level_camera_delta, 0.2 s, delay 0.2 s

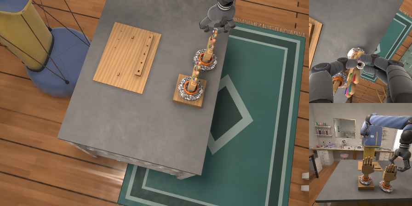R 290 1124 694, 1 100 0, 99 -1 13, 9, tips 0 -18 158, 15 7 159, -15 18 159. Base. Camera 2147, 1 96 29, 100 -1 0

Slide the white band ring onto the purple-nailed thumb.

R500508499500500500497t500502499i500500500m500497499 B500500500
